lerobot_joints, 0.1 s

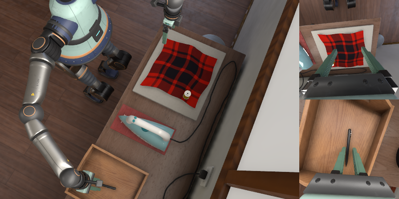R joints 109 68 -121 46 -69 67 -39, 501 -641 891, 34 -3 -94, 21 -97 10, 22. L joints 127 13 -108 65 -54 98 -132, 488 84 1083, 0 0 -100, 0 100 0, 80. Torso joints 265. Camera 657 -479 2002, -11 26 -96, 90 44 1
{"right_j1.pos": 108.9, "right_j2.pos": 67.9, "right_j3.pos": -120.7, "right_j4.pos": 45.8, "right_j5.pos": -68.7, "right_j6.pos": 67.0, "right_j7.pos": -39.2, "right_grip.pos": 27, "left_j1.pos": 126.6, "left_j2.pos": 13.4, "left_j3.pos": -108.4, "left_j4.pos": 64.6, "left_j5.pos": -54.4, "left_j6.pos": 98.0, "left_j7.pos": -132.1, "left_grip.pos": 100, "t1.pos": 264.6}

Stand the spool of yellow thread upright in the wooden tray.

{"right_j1.pos": 113.3, "right_j2.pos": 67.7, "right_j3.pos": -120.3, "right_j4.pos": 47.9, "right_j5.pos": -72.0, "right_j6.pos": 70.5, "right_j7.pos": -39.8, "right_grip.pos": 27, "left_j1.pos": 126.6, "left_j2.pos": 13.4, "left_j3.pos": -108.4, "left_j4.pos": 64.6, "left_j5.pos": -54.5, "left_j6.pos": 97.9, "left_j7.pos": -132.2, "left_grip.pos": 100, "t1.pos": 264.6}
